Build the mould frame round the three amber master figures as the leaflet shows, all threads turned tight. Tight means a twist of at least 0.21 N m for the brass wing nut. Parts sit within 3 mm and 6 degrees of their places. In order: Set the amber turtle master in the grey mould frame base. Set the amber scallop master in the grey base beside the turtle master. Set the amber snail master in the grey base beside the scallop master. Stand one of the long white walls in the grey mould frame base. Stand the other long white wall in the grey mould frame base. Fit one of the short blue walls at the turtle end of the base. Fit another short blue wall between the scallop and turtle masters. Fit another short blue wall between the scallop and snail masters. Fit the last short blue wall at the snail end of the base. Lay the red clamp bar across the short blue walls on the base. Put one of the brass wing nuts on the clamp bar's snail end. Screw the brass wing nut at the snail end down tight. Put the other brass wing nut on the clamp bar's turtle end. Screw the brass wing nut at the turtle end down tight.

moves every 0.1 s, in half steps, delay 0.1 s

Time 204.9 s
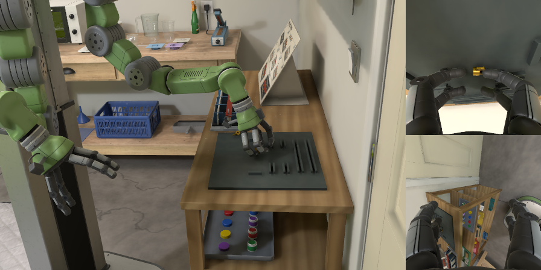C525 R424621462560580498420560499126t518426647i518574647m482574647r482426647e374607530 L535649548537591483542500591027t518522631i518479631m482479630r482521631e442593592

L495494496
L495492496
L495492494
L496492492
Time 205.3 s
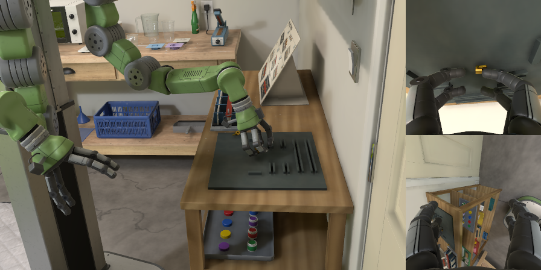C525 R424621462560580498420560499126t518426647i518574647m482574647r482426647e374607530 L535648547537591483542500591026t518521630i518479631m482479630r482521631e442593592

L495492491
L495494491
L495496491
L495496491
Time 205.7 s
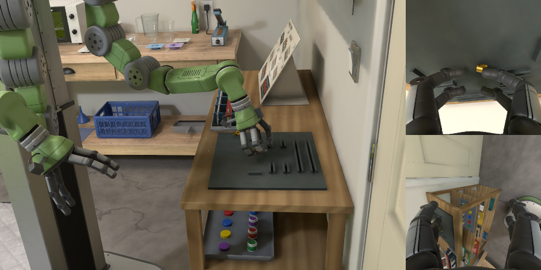C525 R424621462560580498420560499126t518426647i518574647m482574647r482426647e374607530 L534647545537591483542500591026t518521630i518479631m482479630r482521631e442593591

L493496492
L493498492
L495498494
L496494495
